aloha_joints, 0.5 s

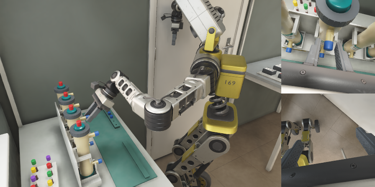R joints 8 120 26 121 -50 101 -148, 276 -318 1156, 3 -7 -100, 13 -99 7, 110. L joints 79 71 -80 116 -138 91 -90, 486 412 985, 50 51 -70, 71 -70 1, 29. Torso joints 389. Base. Camera 39 1038 1503, 28 -83 -48, -94 -33 1
[1.385, 1.237, -1.393, 2.031, -2.415, 1.597, -1.578, 0.27, 0.148, 2.103, 0.446, 2.117, -0.870, 1.761, -2.585, 1.00, 0.389, 0.000, 0.000, 0.000]

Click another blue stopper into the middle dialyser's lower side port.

[1.406, 1.234, -1.395, 2.118, -2.396, 1.674, -1.525, 0.27, 0.148, 2.101, 0.445, 2.119, -0.872, 1.759, -2.584, 1.00, 0.390, 0.000, 0.000, 0.000]
